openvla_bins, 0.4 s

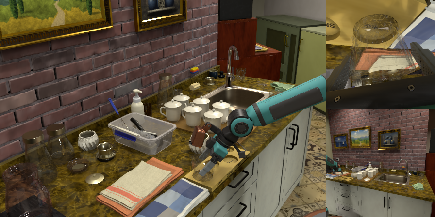R 153 217 1257, -56 74 37, -9 39 -92, 99. Base. Camera 1549, -5 -92 -38

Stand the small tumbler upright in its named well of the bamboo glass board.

139 92 116 128 130 129 230 128 128 128
